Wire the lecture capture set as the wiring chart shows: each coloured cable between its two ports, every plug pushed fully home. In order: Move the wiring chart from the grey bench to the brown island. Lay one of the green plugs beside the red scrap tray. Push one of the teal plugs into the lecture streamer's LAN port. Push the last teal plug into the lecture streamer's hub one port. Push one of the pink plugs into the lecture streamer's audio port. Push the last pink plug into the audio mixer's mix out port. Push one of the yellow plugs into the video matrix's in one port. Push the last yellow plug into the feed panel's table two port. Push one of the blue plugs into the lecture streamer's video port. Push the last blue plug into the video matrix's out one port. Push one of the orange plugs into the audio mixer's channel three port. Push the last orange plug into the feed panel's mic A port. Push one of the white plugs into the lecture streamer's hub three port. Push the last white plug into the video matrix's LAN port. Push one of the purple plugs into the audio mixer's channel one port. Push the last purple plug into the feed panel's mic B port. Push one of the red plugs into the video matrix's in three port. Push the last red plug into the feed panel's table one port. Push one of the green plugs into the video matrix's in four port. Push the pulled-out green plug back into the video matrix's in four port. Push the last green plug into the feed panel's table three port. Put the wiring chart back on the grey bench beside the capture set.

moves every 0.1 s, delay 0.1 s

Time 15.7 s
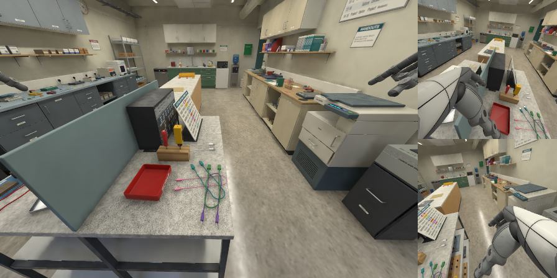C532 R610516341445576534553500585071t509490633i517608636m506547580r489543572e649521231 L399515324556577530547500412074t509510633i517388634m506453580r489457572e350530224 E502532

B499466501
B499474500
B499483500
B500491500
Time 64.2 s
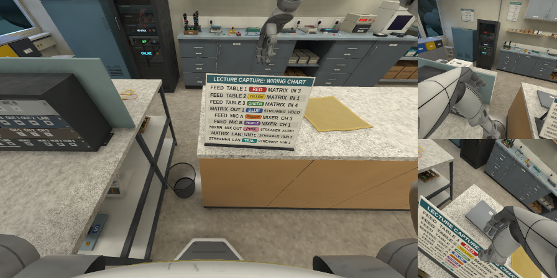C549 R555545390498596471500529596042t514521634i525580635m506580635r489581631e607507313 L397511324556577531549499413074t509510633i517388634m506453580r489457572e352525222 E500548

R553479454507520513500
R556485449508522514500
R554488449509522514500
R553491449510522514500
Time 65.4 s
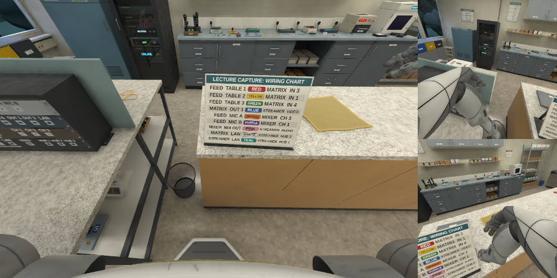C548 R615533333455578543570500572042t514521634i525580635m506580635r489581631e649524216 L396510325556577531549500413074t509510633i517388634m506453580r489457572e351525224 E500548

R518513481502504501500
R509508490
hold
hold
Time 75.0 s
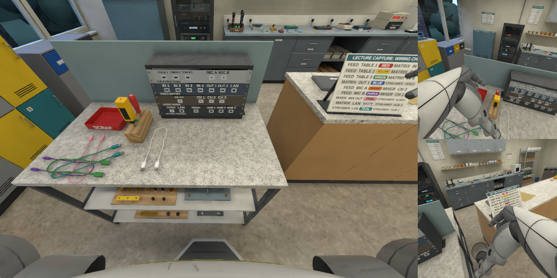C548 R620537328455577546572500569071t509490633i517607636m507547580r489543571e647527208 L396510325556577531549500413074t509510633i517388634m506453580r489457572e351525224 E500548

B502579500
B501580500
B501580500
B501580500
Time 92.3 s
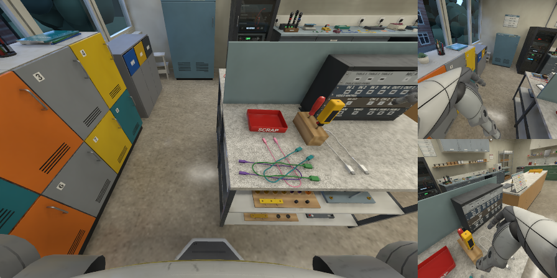C548 R634550333476578558593501536050t511505634i516596636m507547580r489543571e647524210 L396510325556577531549500413074t509510633i517388634m506453580r489457572e351525224 E500548

R492546498499534498500t502511500i500490500
R485545496499535499500t502510500i500490499
R480544494498535499500t502510500i500490499
R475541493498535499500t501508500i500495500
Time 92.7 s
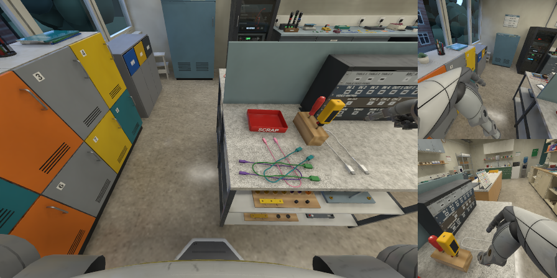C548 R632569332506578562599501489031t513518634i516583635m507547580r489543571e650518230 L396510325556577531549500413074t509510633i517388634m506453580r489457572e351525224 E500548

R471539492498534500500t501506500i500496500
R468538491498534500500t500501500i500496500e480509597
R466537490498534500500t500502500i500496500e471506591
R465534490498534500500t500502500i500497500e464503582
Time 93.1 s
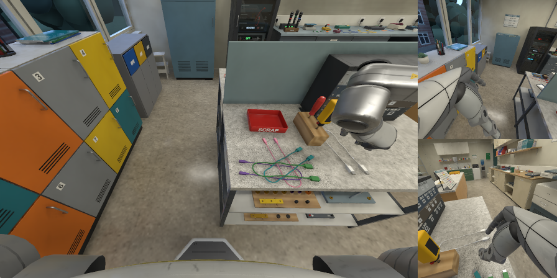C548 R619588328536580549579501439022t514524634i516577635m507547580r489543571e644520276 L396510324556577531549500413074t509510633i517388634m506453580r489457572e351525223 E500548

R465532490498534500500t501511498i501490498m500500497r500500497e462504570
R465532489498534501500t500501500i500499500m500500501r501500500e461503559
R465532488498534502500m500500501e460503550
R466531489499535502500t499495501i499505501r500500502e463502541
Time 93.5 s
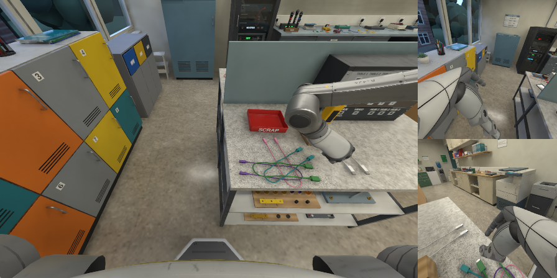C548 R608600324553580528547500412014t515529633i517573635m507547579r489543570e633521296 L396510324556577531549500413074t509510633i517388634m506453580r489457572e351525223 E500548

R467532489499534502500e474513531
R472531490500531502500
R479530490500526502500
R489527492500516502500
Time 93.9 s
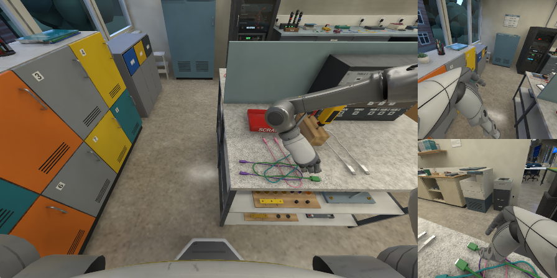C548 R595613319559581502503500400019t514526634i516576635m507547580r489543572e622526310 L396510324556577531549500413074t509510633i517388634m506453580r489457572e352525223 E500548

R496522493
R499513495
hold
hold
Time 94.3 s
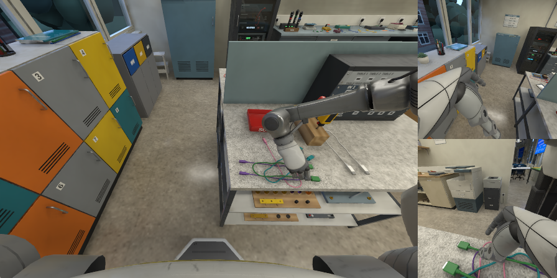C548 R593621317558581496494500400019t514526634i516576635m507547580r489543572e621532313 L396510324556577531549500413074t509510633i517388634m506453580r489457572e351525223 E500548

R501499500
hold
hold
hold
hold
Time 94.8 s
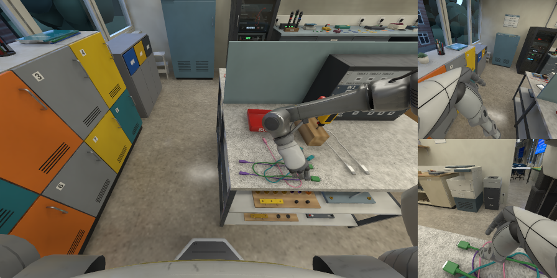C548 R593620317558582496494500400019t514526634i516576635m507547580r489543572e621532312 L396510324556577531549500413074t509510633i517388634m506453580r489457572e351525223 E500548

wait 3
R513503500
R526507500500501501500
R532511500
R530514500
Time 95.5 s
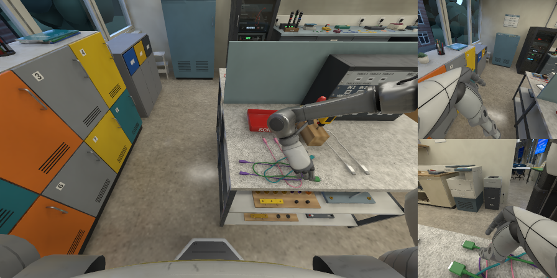C548 R600622317557582496493500400019t514526634i516576635m507547580r489543572e624533310 L396510324556577531549500413074t509510633i517388634m506453580r489457572e352525223 E500548

R524515501
R519515501501500500500
R513514500
R508514499
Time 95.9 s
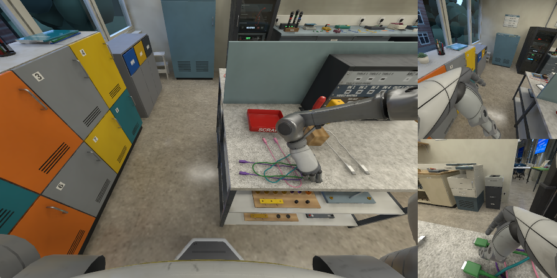C548 R609630318557582496493500400019t514526634i516576635m507547580r489543572e628536306 L396510324556577531549500413074t509510633i517388634m506453580r489457572e351525223 E500548

R504512499
R503510499e497504504
R502506499
R501503499
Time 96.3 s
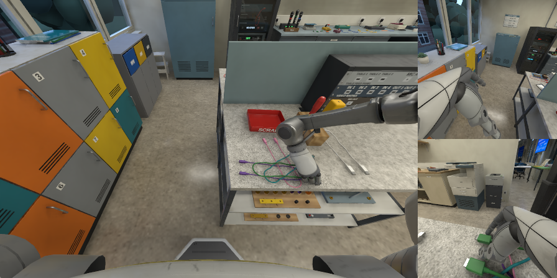C548 R610634318557582496493501400019t515526634i516576635m507547580r489543572e628538307 L397511324556577531549500413074t509510633i517388634m506453580r489457572e351525223 E500548

hold
Rt501503500i500497500
Rt501504500i500496500
Ri500496500
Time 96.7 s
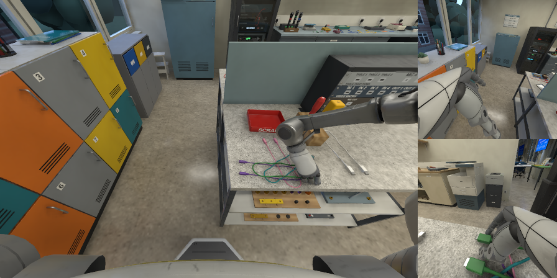C548 R610634318557582497493501400018t515527634i516575635m507547580r489543572e628538307 L396511324556577531549500413074t509510633i517388634m506453580r489457572e351525223 E500548

R501502498t501504500i500496500
Ri500496500
Rt501504500i500495500
Rt501505500i500495500
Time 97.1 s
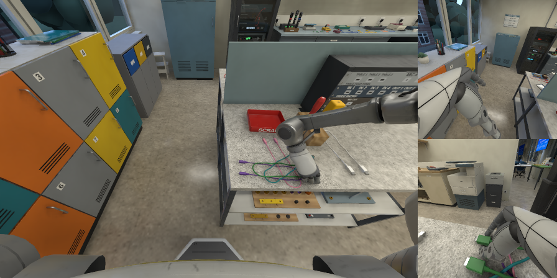C548 R610634318557582497493501400014t515528634i517569635m507547580r489543572e628538307 L396511324556577531549500413074t509510633i517388634m506453580r489457572e351525223 E500548

Ri500495500
Rt501506500i500495500
Rt501507500i501495500
Ri501495500
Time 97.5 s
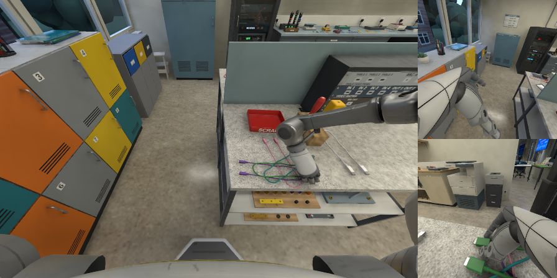C548 R610634318557582497493501400010t515528635i517564636m507547580r489543572e628538307 L396511324556577531549500413074t509510633i517388634m506453580r489457572e351525223 E500548

Rt502509499i501494500
Rt501509498i500495498r500500499
Rt502515496i502490496m500500497r500500497
Rt503522493i503485493
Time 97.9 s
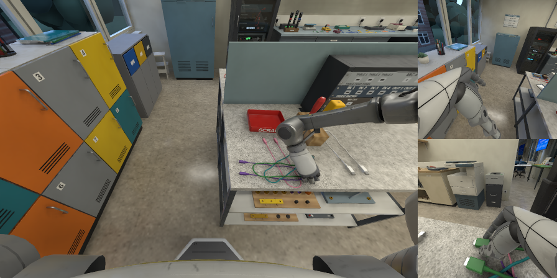C548 R610634318557582497493502400009t515529635i517561636m507547580r489543571e628538307 L396511324556577531549500413074t509510633i517388634m506453580r489457572e351525223 E500548

Rt503522494i503485494m500500496r500500497
Rt502522494i502484494m500500497r500500497
Rt503521494m500500497r500500497
Rt502521494m500500497r500500497
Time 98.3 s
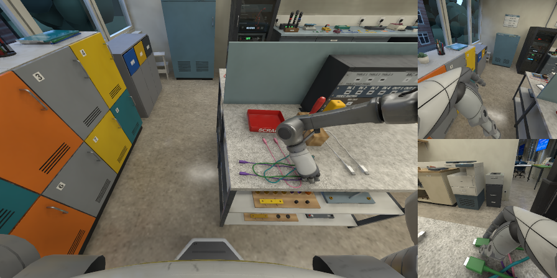C548 R610634318557582497493501400007t515530635i518561635m507547576r489543567e628538307 L396511324556577531549500413074t509510633i517388634m506453580r489457572e351525223 E500548

Rt503521494m500500497r500501497
Rt503521494m500500497r500501497
Rt503521494m500500497r500501497
Rt503521494m500500497r500501497
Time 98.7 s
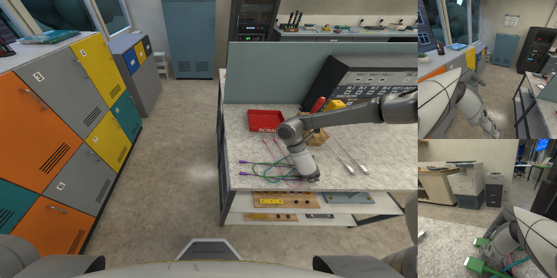C548 R610634318557582497493501400007t515530635i517561635m507547572r489544563e628538307 L396511324556577531549500413074t509510633i517388634m506453580r489457572e351525223 E500548

Rt503521494m500500497
Rt503521494m500501497r500501499
Rt503521494r500501499
Rt503521494m500501499
Rt503521494
Rt503521494
Rt503521494
Rt503521494
Rt503521494
Rt503521494
R502498497t503527491i504479491
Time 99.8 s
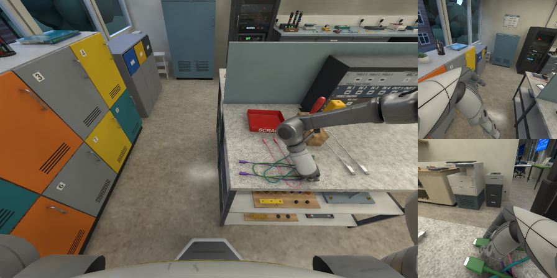C548 R610634318557582497493501400008t515530635i517561635m507549568r489546560e628538307 L396511324556577531549500413074t509510633i517388634m506453580r489457572e351525223 E500548

R502483497499499501500t505536486i506471485r500500501
R501463498499495500500t504535486
R499445499500487500500t503528491i504477490r500501500
R498435499500479500500t503530489i505474488
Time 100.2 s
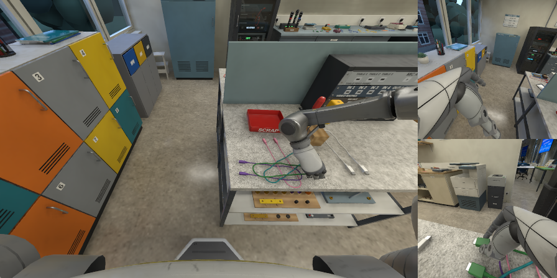C548 R610624318557582499498501400007t515531634i517561635m507549568r489546561e629533305 L396511324556577531549500413074t509510633i517388634m506453580r489457572e351525222 E500548

R497429500500475499500t504533487i505471485e502456481
R497428501500474499500t504535486i504469484e498453479
R496428502500474499500t504535486e496451476
R496428503499475499500t504535486e494449473
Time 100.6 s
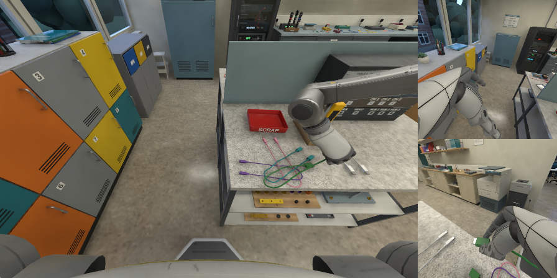C548 R609595319552583520534502406007t515532635i518561635m507549568r489547560e631515296 L396510324556577531549500413074t509510633i517388634m506453580r489457572e351525223 E500548

R496429504500475498500t504535486e496454469
R495429504500474498500t504535486e497458463
R495429504500474499500t504535486e500465459
R495428506500474499500t504535486e501470457
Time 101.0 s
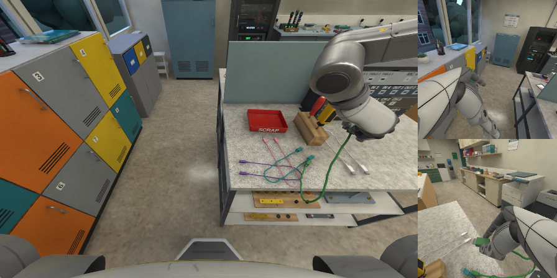C548 R606562323540583540569502428007t515532635i518561636m507549568r489547560e631492277 L396510324556577531549500413074t509510633i517388634m506453580r489457572e351525223 E500548

R494429507500474499500t504535486e500474457
R492429509501474498500t504535486e500479459
R491430510501474499500t504535486e501487465
R490430512501474499500t504535486
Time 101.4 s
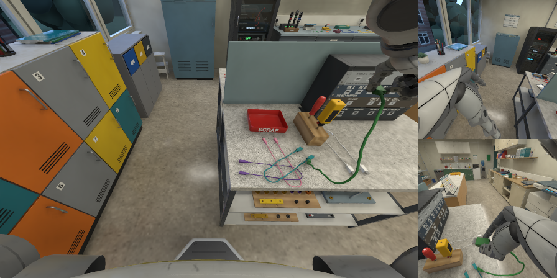C548 R602536327525582551589501454007t515532635i518561636m507549568r489547560e631485263 L396510324556577531549500413074t509510633i517388634m506453580r489457572e351525223 E500548

R490432513501475499500t505535486
R490436513501476499500t505535486
R490445511502480499500t505535486
R492455509502485499500t505534486
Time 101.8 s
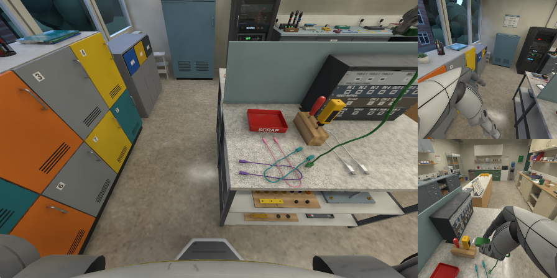C548 R597510332506583556599501487007t515532635i518561636m507549568r489547560e632484254 L396510324556577531549500413074t509510633i517388634m506453580r489457572e351525224 E500548

R493465507501491500500t505534486e493491497
R495475505501495500500t505534486e492490499
R497487502t504533487i505470485
R499495500t504530489i504473487
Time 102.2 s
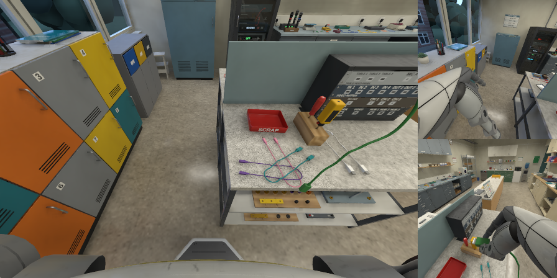C548 R594497335500582557600501499007t515532634i518561636m507549568r489547560e630480253 L396510324556577531549500413074t509510633i517388634m506453580r489457572e351525224 E500548

Rt503522493i503481492m500500499
Rt503517495i502485494r500500499
hold
hold
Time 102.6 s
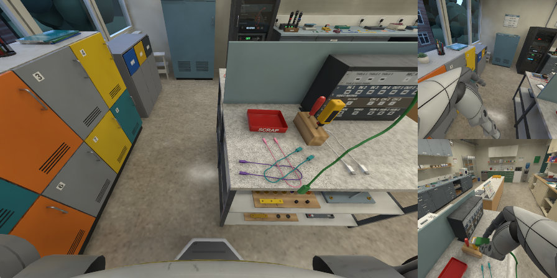C548 R594496336500582558600501499007t515532634i519562636m507549567r489547560e629480253 L396510324556577531549500413074t509510633i517388634m506453580r489457572e351525223 E500548

R502500499m500500501r500500501
hold
hold
hold
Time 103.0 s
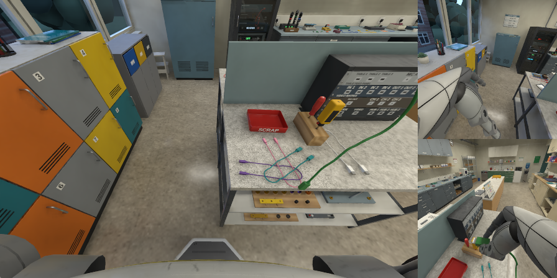C548 R594497336500582558600501499007t515532634i518562636m507549568r489547560e630480253 L396510324556577531549500413074t509510633i517388634m506453580r489457572e351525223 E500548

hold
hold
hold
hold
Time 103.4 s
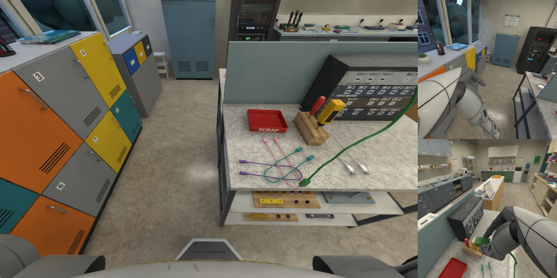C548 R594497336500582558600501499007t515532634i518562636m507549568r489547560e630480253 L396510324556577531549500413074t509510633i517388634m506453580r489457572e351525223 E500548

hold
hold
hold
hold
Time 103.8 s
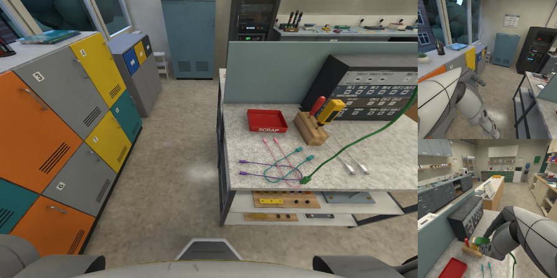C548 R594497336500582558600501499007t515532634i518562636m507549568r489547560e630480253 L396510324556577531549500413074t509510633i517388634m506453580r489457572e351525223 E500548

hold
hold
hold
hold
